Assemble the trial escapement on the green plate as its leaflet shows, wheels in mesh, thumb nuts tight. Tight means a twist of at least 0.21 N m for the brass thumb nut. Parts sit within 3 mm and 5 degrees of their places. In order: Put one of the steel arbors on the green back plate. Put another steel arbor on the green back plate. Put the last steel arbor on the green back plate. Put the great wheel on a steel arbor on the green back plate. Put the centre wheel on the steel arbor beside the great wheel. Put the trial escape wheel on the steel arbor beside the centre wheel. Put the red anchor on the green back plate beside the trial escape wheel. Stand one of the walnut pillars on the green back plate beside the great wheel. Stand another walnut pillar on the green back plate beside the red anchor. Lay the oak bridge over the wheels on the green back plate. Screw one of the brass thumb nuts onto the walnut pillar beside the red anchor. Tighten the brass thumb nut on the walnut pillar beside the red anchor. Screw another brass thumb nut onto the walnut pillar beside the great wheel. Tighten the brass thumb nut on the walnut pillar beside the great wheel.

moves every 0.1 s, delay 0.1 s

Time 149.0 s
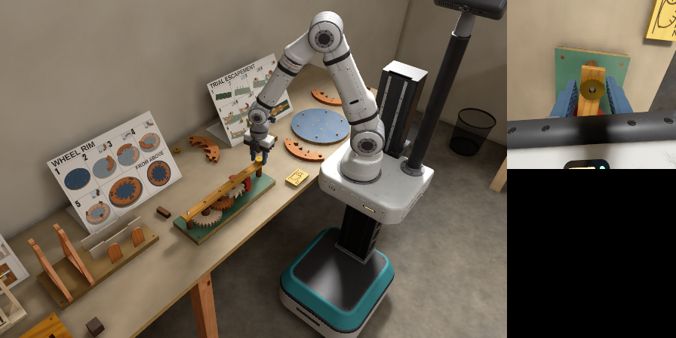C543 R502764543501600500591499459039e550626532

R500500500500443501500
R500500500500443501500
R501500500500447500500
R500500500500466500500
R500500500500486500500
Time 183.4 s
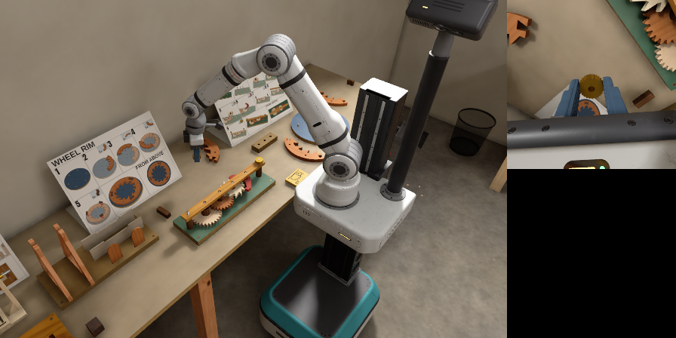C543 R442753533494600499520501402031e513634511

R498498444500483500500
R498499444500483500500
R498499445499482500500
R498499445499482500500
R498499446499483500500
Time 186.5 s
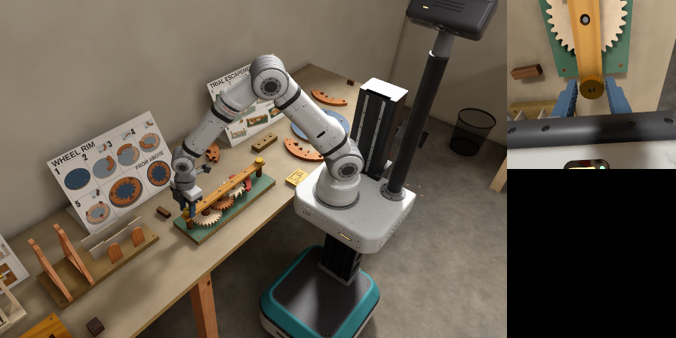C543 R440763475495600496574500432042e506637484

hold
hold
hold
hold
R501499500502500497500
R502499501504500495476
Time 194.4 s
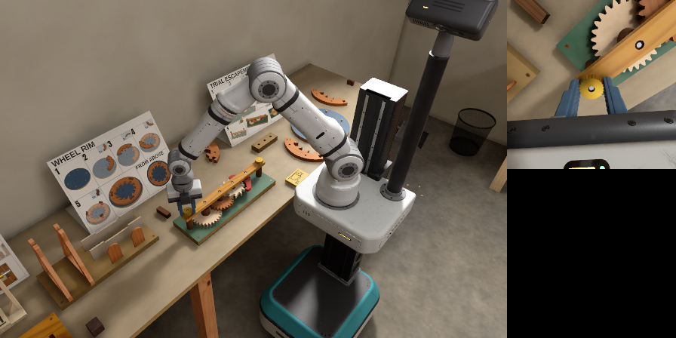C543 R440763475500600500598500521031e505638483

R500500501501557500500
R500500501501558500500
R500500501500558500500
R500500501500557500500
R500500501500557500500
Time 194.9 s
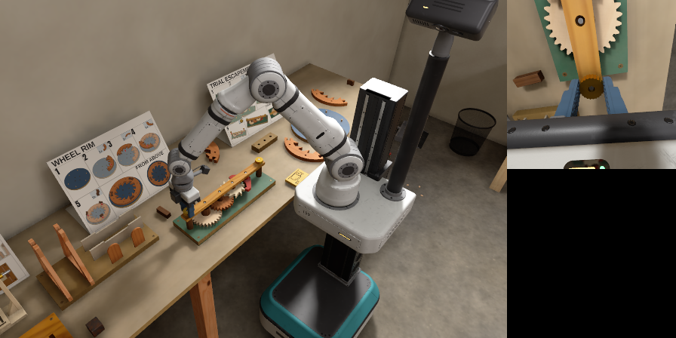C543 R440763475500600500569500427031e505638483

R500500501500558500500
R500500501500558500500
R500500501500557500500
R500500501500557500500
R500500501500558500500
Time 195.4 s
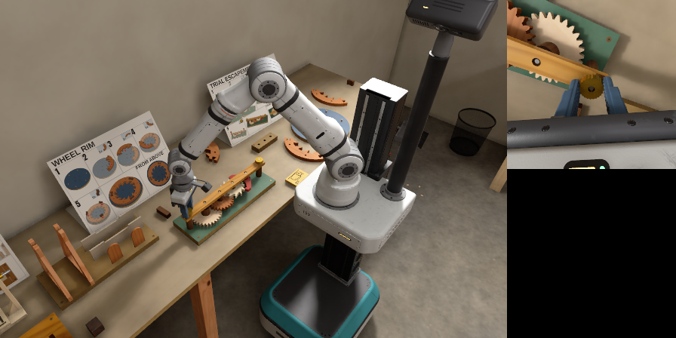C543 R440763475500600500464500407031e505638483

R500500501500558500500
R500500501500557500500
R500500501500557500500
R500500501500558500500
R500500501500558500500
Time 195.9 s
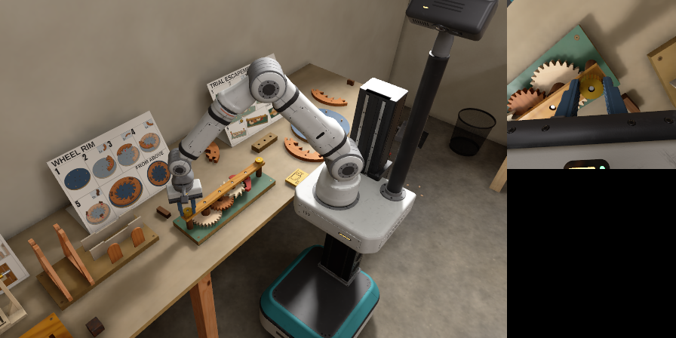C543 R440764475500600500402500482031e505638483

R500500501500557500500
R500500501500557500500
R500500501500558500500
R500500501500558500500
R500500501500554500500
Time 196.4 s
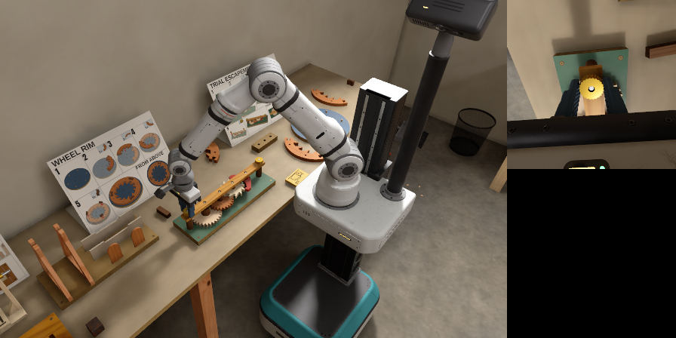C543 R440764475500600500434500575031e505638483

R500500501500535500500
hold
hold
hold
R500500501500498500510
R500500501500492500508
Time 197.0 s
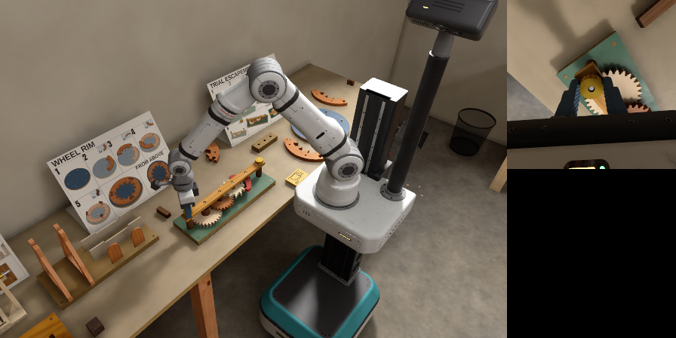C543 R440764475500600500470500595031e505638483

R500500501500474500500
R500500500500455500500
R500500500500444500500
R500500500500442500500
R500499500500442500500
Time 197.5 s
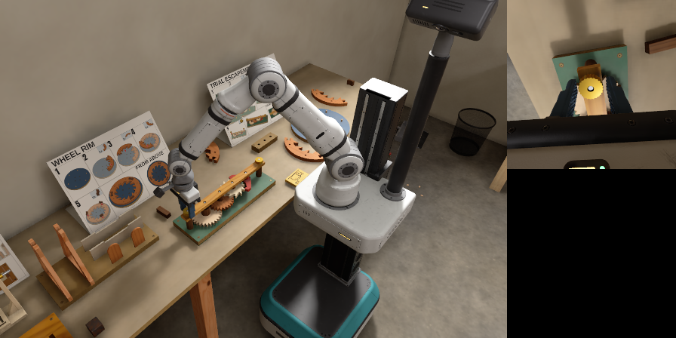C543 R440764475500600500425500566039e505638483

R501499500500443500500
R501500500500443500500
R500500500500442500500
R500500500500442499500
R500500500500442499500
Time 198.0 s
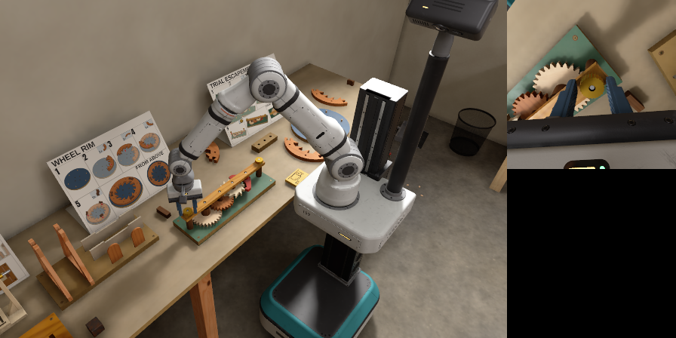C543 R440764475500600500402500479039e505638483

R500500500500443500500
R500500500500443500500
R500499500500442500500
R500500500500442500500
R500500500500442500500
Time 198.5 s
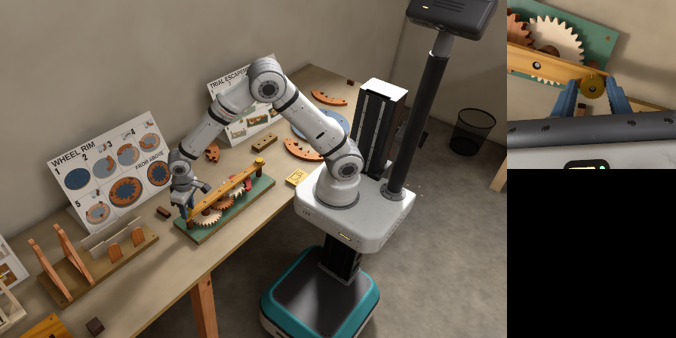C543 R440764475500600500467500406039e505638483

R500500500500443500500
R500500500500443500500
R500500500500442500500
R500500500500442500500
R500499500500442500500
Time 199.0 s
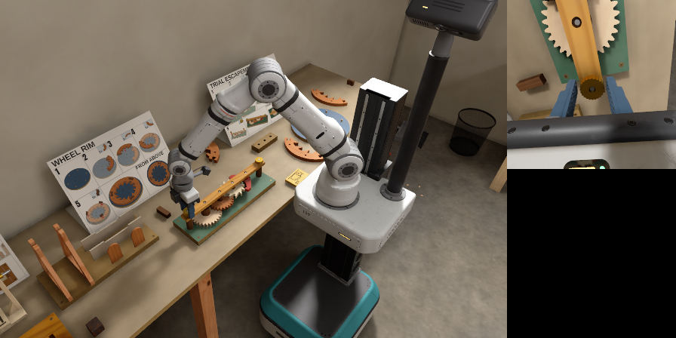C543 R440764475500600500572500430039e505638483

R500499500500443500500
R500500500500443500500
R500500500500442500500
R500500500500442500500
R500499500500442500500
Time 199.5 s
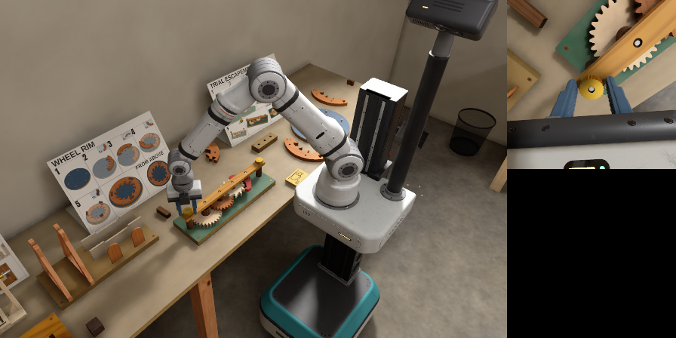C543 R440764475500600500597500526039e505638483

R501500500500443500500
R500500500500443500500
R500500501500446500500
R500500501500465500500
R500500500500486500500
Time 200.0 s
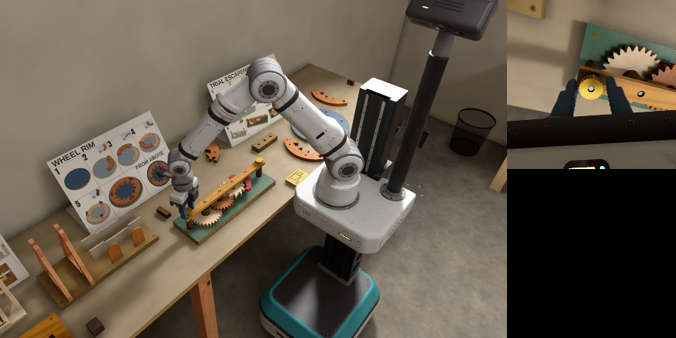C543 R440764475500600500529500596039e505638483

hold
hold
R500500500500502500481
R501500501500508500500
R501500500500526500500
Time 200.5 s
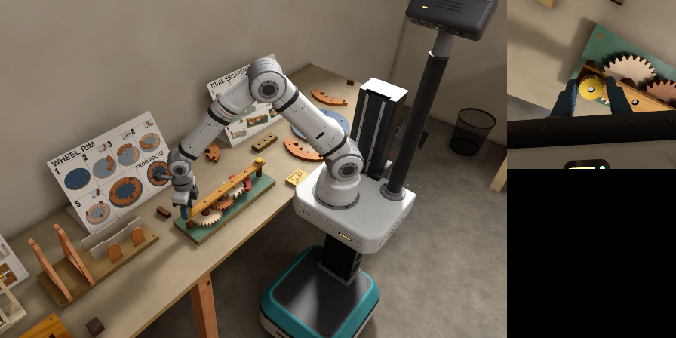C543 R440764475500600500518500598036e505638483

R500500501500545500500
R500500501500555500500
R500500501500558500500
R500500501500558500500
R500500501500558500500
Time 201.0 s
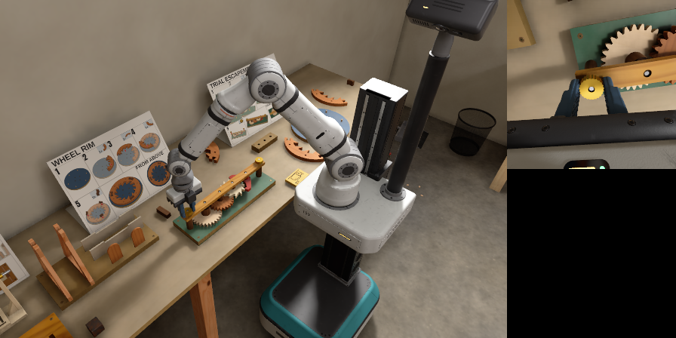C543 R440764475500600500580500560031e505638483

R500500501500558500500
R500500501500557500500
R500500501500557500500
R500500501500558500500
R500500501500558500500
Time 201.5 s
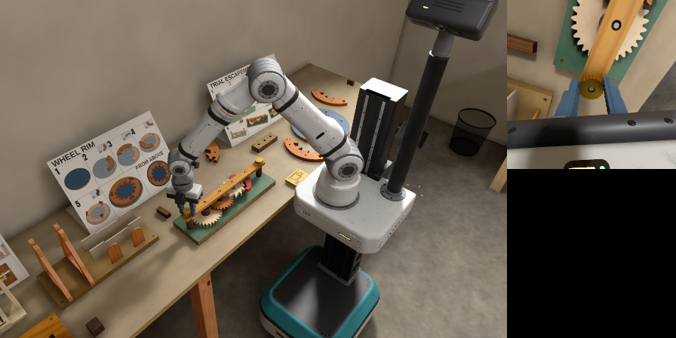C543 R440764475500600500593500463031e505638483

R500500501501557500500
R500500501501557500500
R500500501500558500500
R500500501500558500500
R500500501500558500500
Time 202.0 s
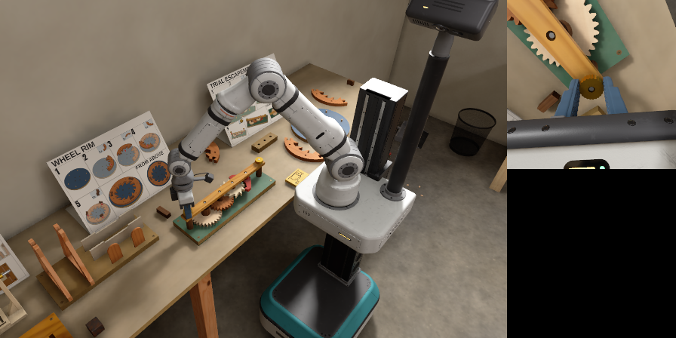C543 R440764475500600500516500401031e505638483

R500500501500557500500
R500500501501557500500
R500500501501557500500
R500500501500558500500
R500500501500558500500
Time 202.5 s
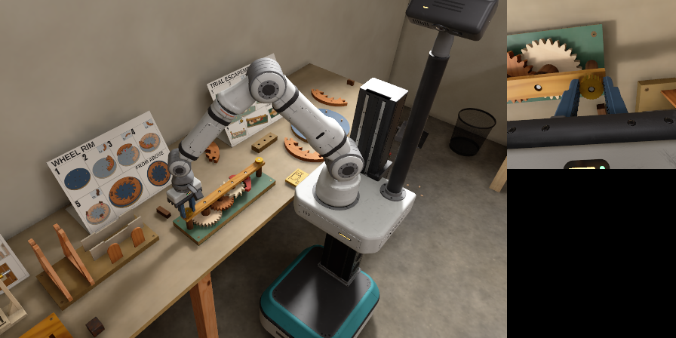C543 R440764474500600500431500428031e505638483

R500500501500558500500
R500500501500557500500
R500500502500557500500
R500500501500557500500
R500500501500558500500
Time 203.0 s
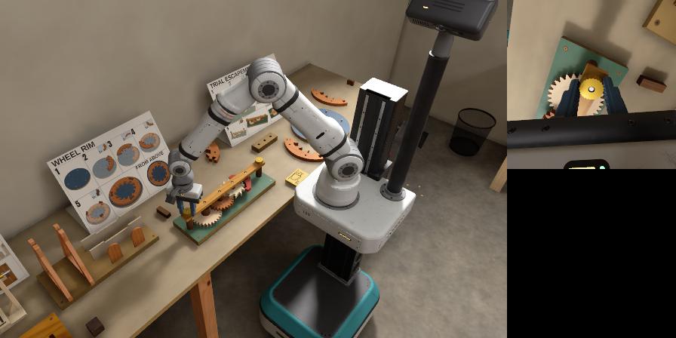C543 R440764474500600500405500532031e505638483

R500500501500558500500
R500500501500554499500
R500500501500535499500
hold
R500500501500502500500
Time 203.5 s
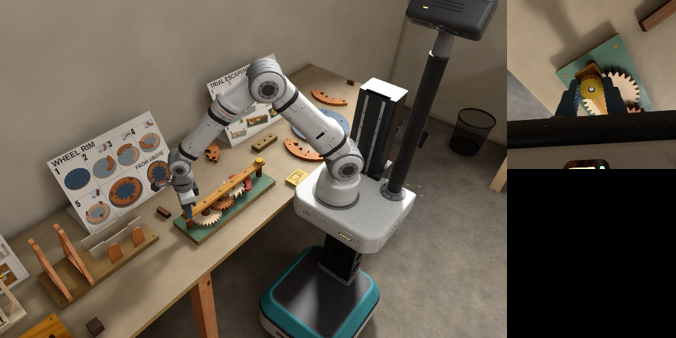C543 R440764474500600500467500594031e505638483

hold
R500500501500499500510
R500500501500498500508
R500500501500492500500
R501499500500474500500
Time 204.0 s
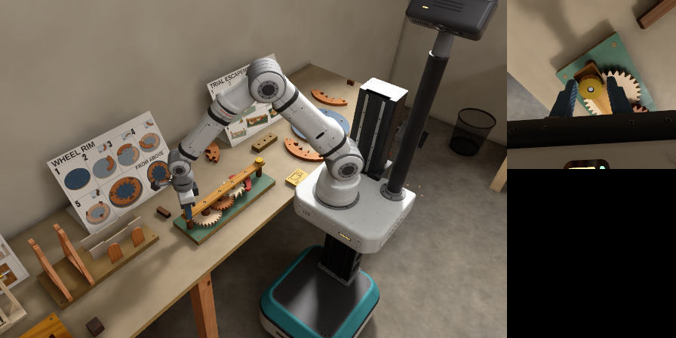C543 R440764475500600500467500594041e505638483

R501499500500455500500
R500499500500445500500
R500500500500443500500
R500500500500442500500
R500500500500442500500
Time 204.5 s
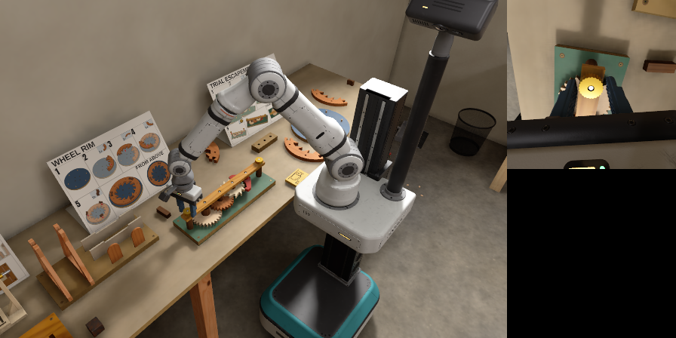C543 R440764475500600500408500539039e505638483

R500500500500443500500
R500500500500443500500
R500500500500442500500
R500500500500442500500
R500500500500443499500
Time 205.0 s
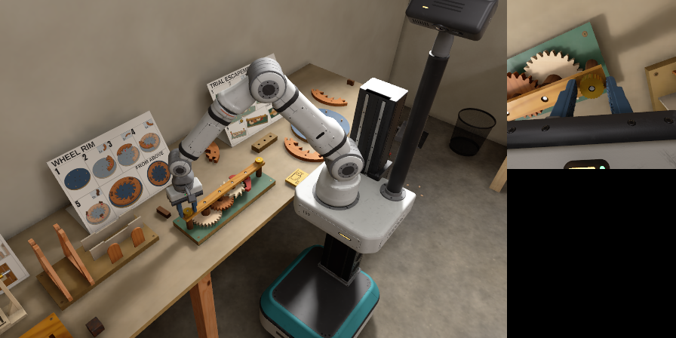C543 R440764475500600500414500449039e505638483

R500500500500443499500
R500500500500443500500
R500499500500442500500
R500499500500442500500
R500500500500443500500
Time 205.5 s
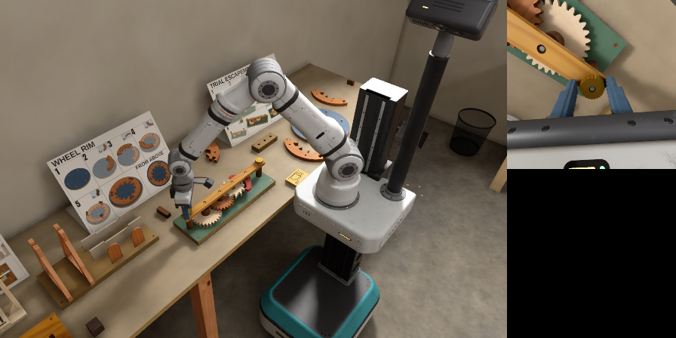C543 R440764475500600500509500400039e505638483

R500500501500443500500
R500500501500442500500
R500500500500442500500
R500500500500443500500
R500500500500443500500
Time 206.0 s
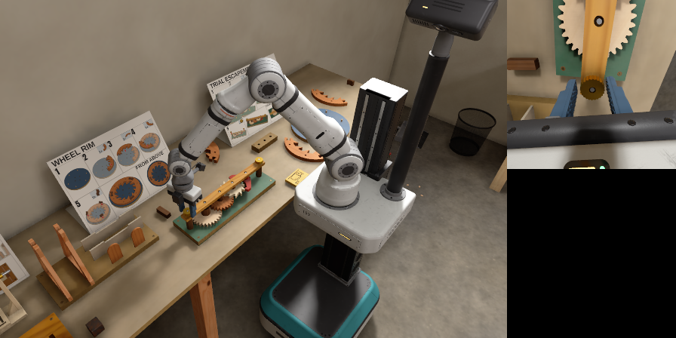C543 R440764475500600500590500456039e505638483

R500499500500443500500
R500500500500442500500
R500500500500442500500
R501500500500443500500
R500499500500443500500
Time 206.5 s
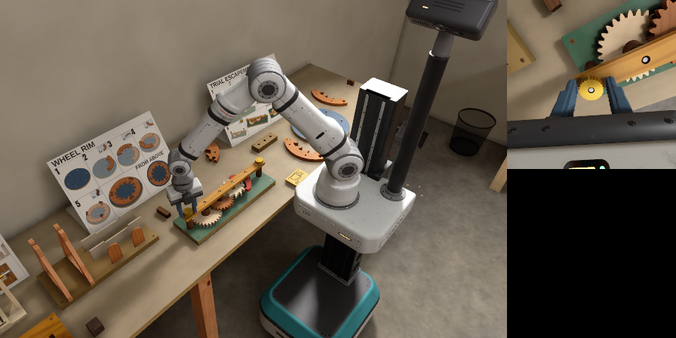C543 R440764475500600500589500545039e505638483

R500499500500443500500
R500500500500446500500
R500500500500465500500
R500500500500486500500
hold
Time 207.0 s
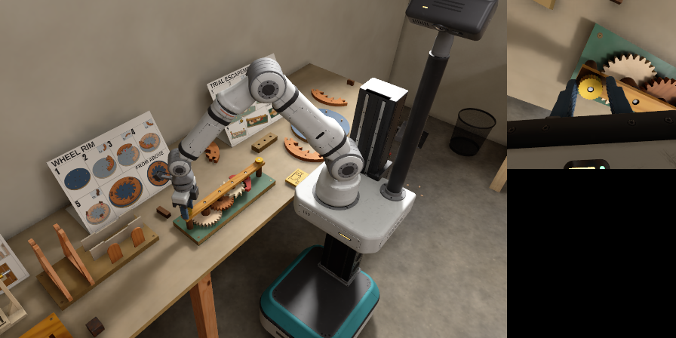C543 R440764475500600500518500598039e505638483

hold
R500500500500502500481
R501500500500508500500
R500500500500526500500
R500500500500545500500
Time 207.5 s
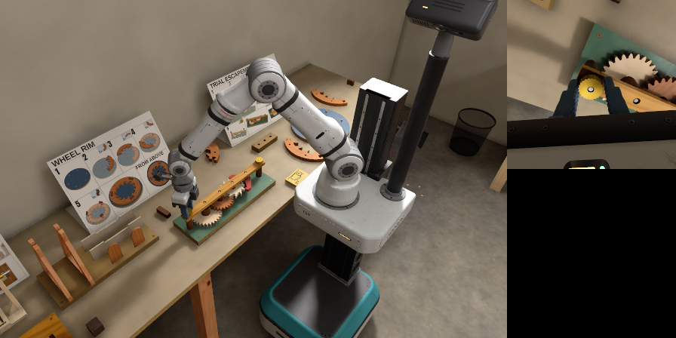C543 R440764474500600500526500597032e505638483

R500500501500555500500
R500500501500558500500
R500500501500558500500
R500500501500558500500
R500500501500558500500
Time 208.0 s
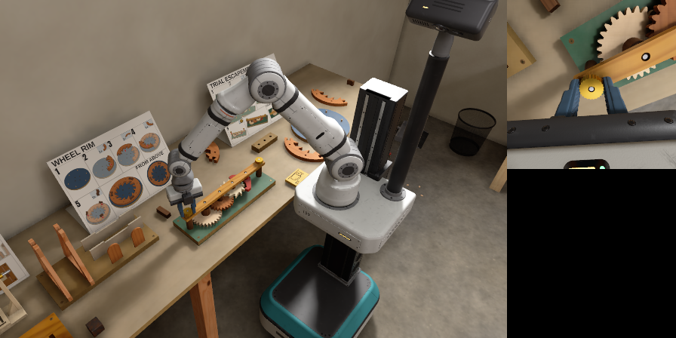C543 R440764474500600500594500533031e505638483

R500500501500558500500
R500500501500557500500
R500500501500557500500
R500500501500558500500
R500500501500558500500
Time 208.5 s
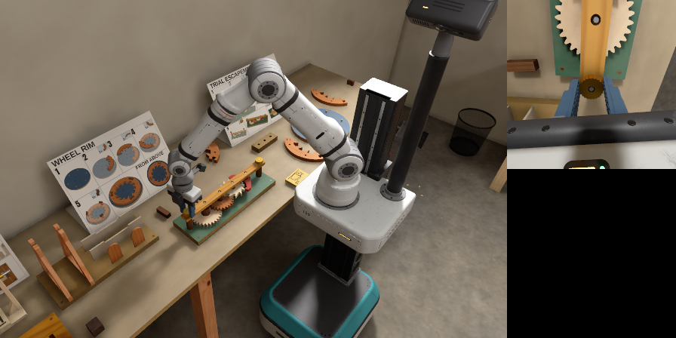C543 R440764474500600500583500445031e505638483

R500500501500558500500
R500500501500557500500
R500500501500557500500
R500500501500558500500
R500500501500558500500
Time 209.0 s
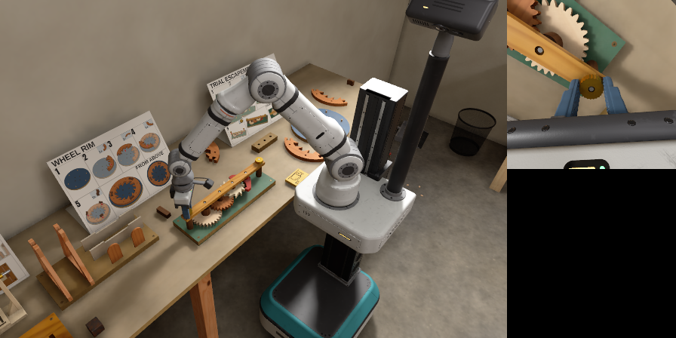C543 R440764475500600500485500401031e505638483

R500500501500557500500
R500500501500557500500
R500500501500558500500
R500500501500558500500
R500500501500558500500
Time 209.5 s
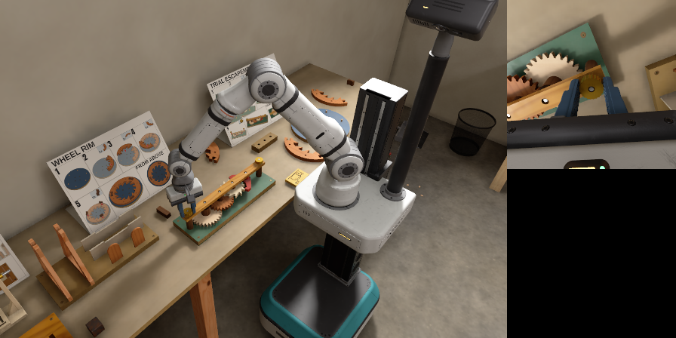C543 R440764475500600500408500462031e505638483

R500500501500557500500
R500500501500557500500
R500500501500558500500
R500500501500558500500
R500500501500557500500
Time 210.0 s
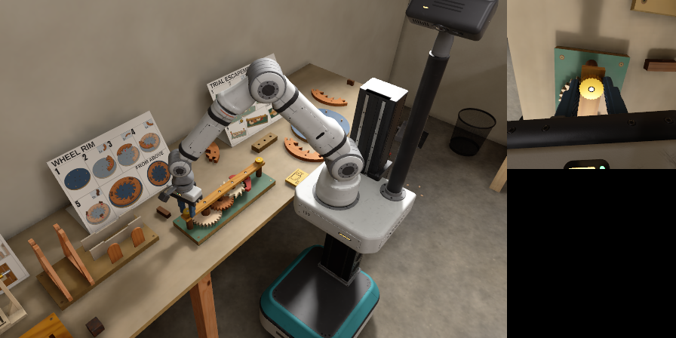C543 R440764475500600500414500551031e505638483

R500500501500553500500
R500500501500535500500
hold
hold
R500500501500500500500
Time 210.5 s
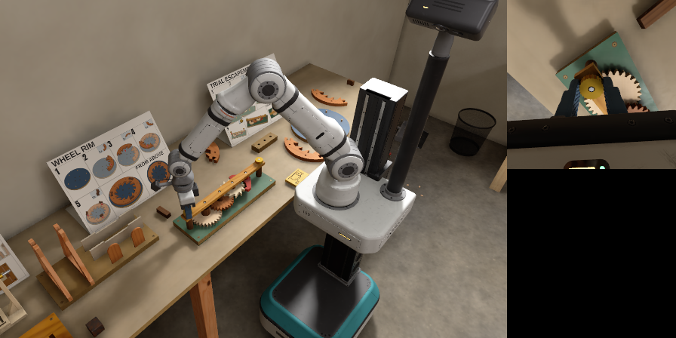C543 R440764475500600500468500595031e505638483

hold
hold
R500500501500498500510
R500500501500492500508
R500500501500474500500
R500500501500454500500
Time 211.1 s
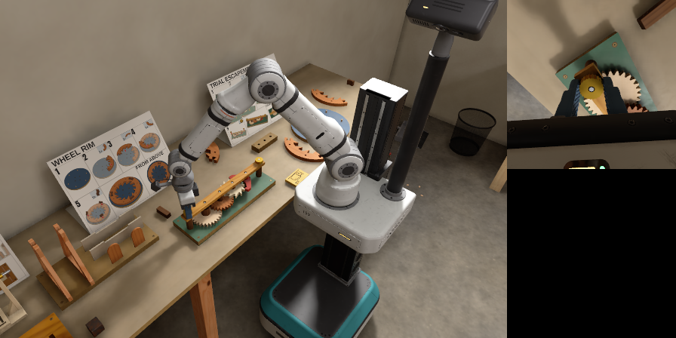C543 R440764475500600500465500594031e505638483

R500500501500444500500
R500499501500442500500
R500499500500442500500
R500500500500442499500
R500500500500442499500
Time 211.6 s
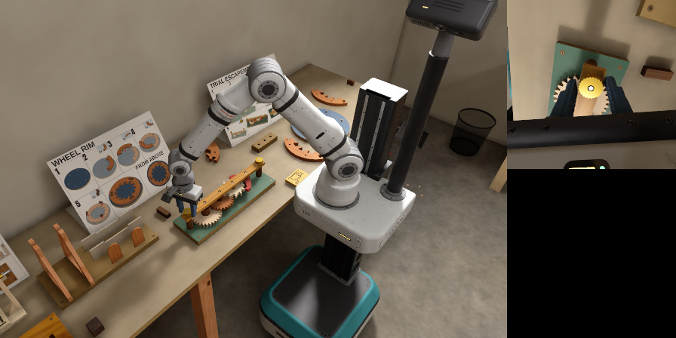C543 R440764475500600500404500529039e505638483

R500500500500442500500
R500499500500443500500
R501500500500443500500
R500500500500442500500
R500500500500442500500
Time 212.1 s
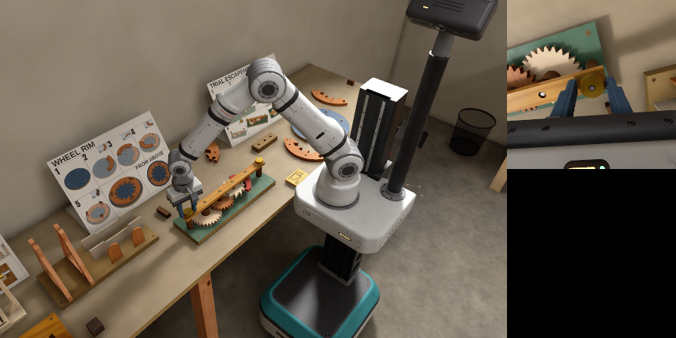C543 R440764475500600500426500433039e505638483

R500500500500443500500
R500500500500443499500
R500500500500442499500
R500500500500442500500
R500500500500443500500
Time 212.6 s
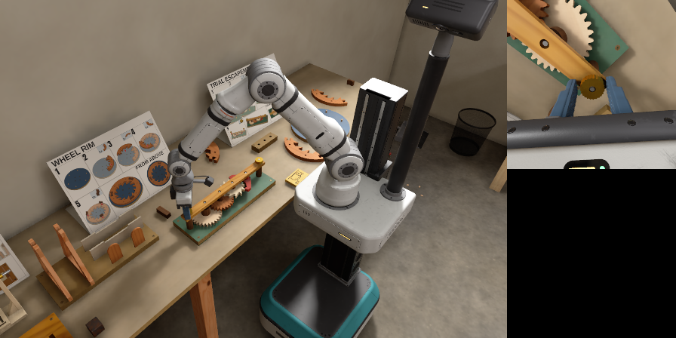C543 R440764475501600500519500402039e504638483

R500499500500443500500
R500499500500442500500
R500500500500442500500
R500500500500443500500
R500500500500443500500
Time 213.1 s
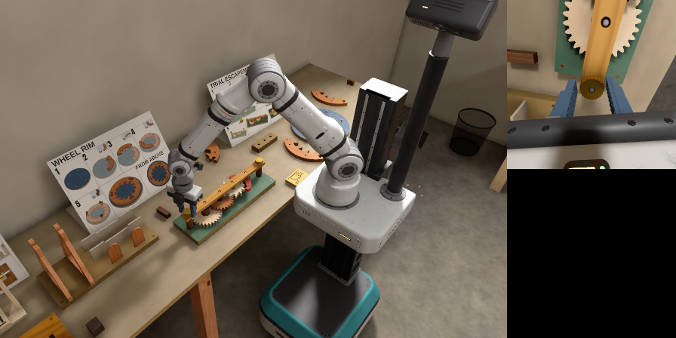C543 R440764475500600500594500466039e505638483

R500500500500442500500
R501500500500442500500
R500500500500443500500
R500499500500443500500
R500499500500442500500
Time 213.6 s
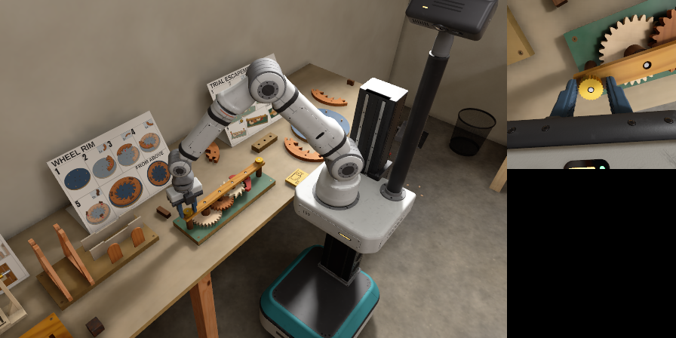C543 R440764475500600500584500555039e505638483

R500500500500446500500
R500500500500465500500
hold
hold
hold
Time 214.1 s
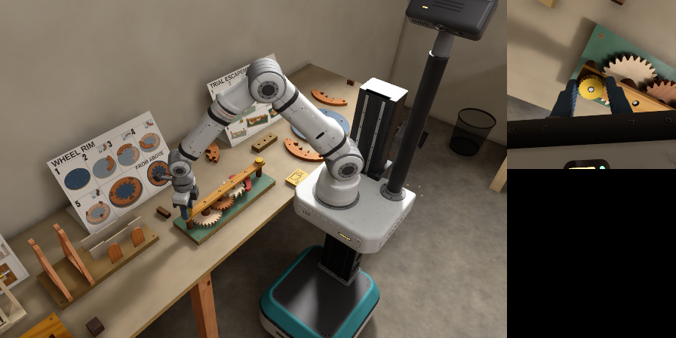C543 R440764475500600500517500599039e505638483

R500500501500502500481
R500500501500507500500
R500500500500526500500
R500500500500546500500
R501500501500556500500
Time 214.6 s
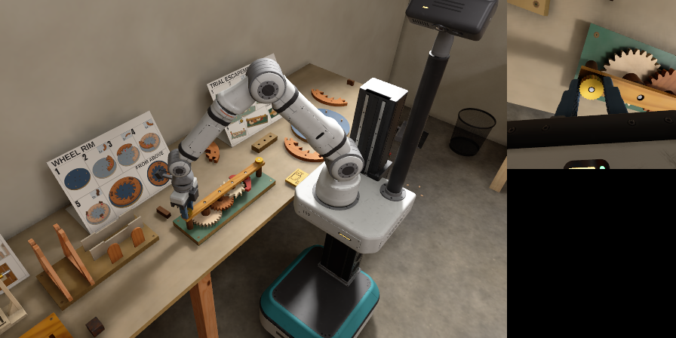C543 R440764475500600500540500591031e505638483

R501500501500558500500
R501500501500558500500
R501500501500558500500
R500500501500558500500
R500500501500559500500
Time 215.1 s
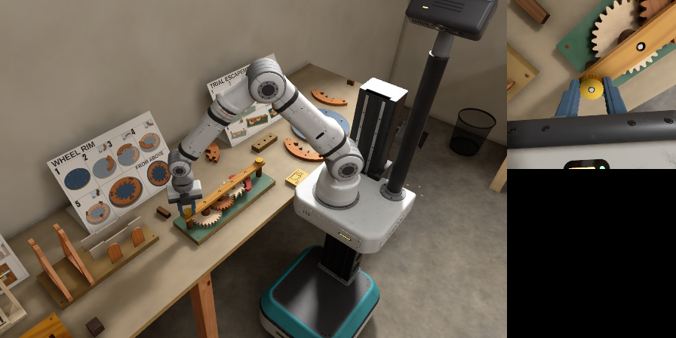C543 R440764475500600500599500512030e505638483

R500500501500559500500
R500500501500558500500
R500500501500558500500
R500500501500558500500
R500500501500558500500
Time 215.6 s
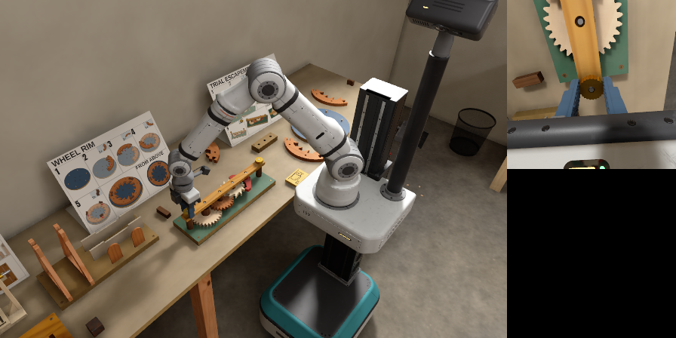C543 R440764475500600500569500427030e505638483

R500500501500558500500
R500500501500558500500
R500500501500558500500
R500500501500559500500
R500500501500559500500
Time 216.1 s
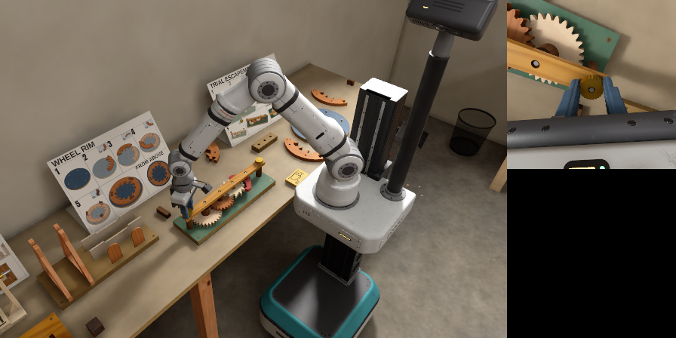C543 R440764474500600500463500407030e505638483

R500500502500558500500
R500500502500558500500
R500500502500558500500
R500500502500558500500
R500500502500559500500
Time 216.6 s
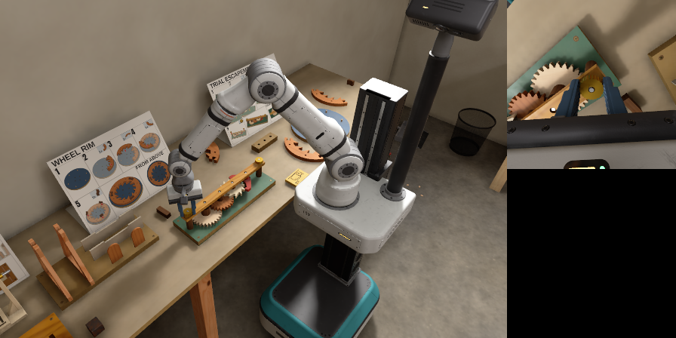C543 R440764474500600500403500475030e505638483

R500500502500560500500
R500500500500560500500
R500500500500555500500
R500500500500536500500
R499500500500515500500
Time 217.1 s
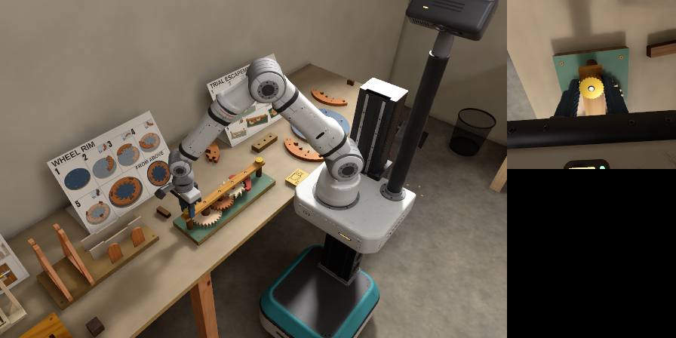C543 R440764475500600500433500574032e505638483

hold
hold
R499500500500509500500
R499500500500517500500
R499500501500515500500
